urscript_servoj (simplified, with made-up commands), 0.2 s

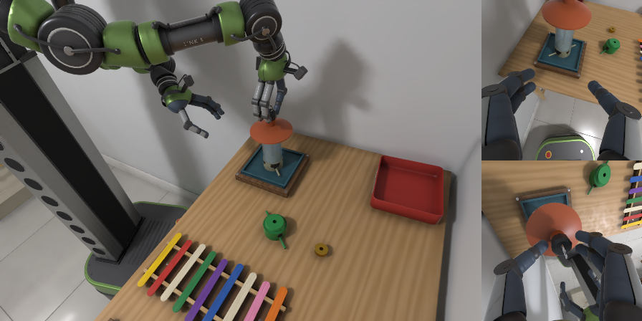R joints -23 45 48 19 -74 133, 676 42 209, -9 -21 -97, -36 -90 23, 41, tips 0 -30 145, 12 29 146, -12 29 146. L joints -15 -19 109 47 -47 61, 494 63 154, 76 -8 -64, -11 -99 0, 82, tips 0 50 145, 12 -49 147, -12 -49 147. Torso joints 758. Base. Camera 786 -539 606, -25 69 -68, 97 23 -13
right: servoj([-0.3973, 0.7875, 0.8398, 0.3375, -1.2995, 2.3146])
right: rq_move(171)
right: set_thumb([0.000, -0.030, 0.145])
right: set_index([0.012, 0.029, 0.146])
right: set_middle([-0.012, 0.029, 0.146])
left: servoj([-0.2699, -0.3245, 1.9050, 0.8269, -0.8242, 1.0581])
left: rq_move(90)
left: set_thumb([0.000, 0.050, 0.145])
left: set_index([0.012, -0.049, 0.147])
left: set_middle([-0.012, -0.049, 0.147])
set_torso([0.758])
set_base([0.000, 0.000, 0.0000])

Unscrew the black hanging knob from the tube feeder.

right: servoj([-0.4092, 0.7686, 0.8745, 0.1386, -1.1872, 2.8281])
right: rq_move(172)
right: set_index([0.012, 0.028, 0.146])
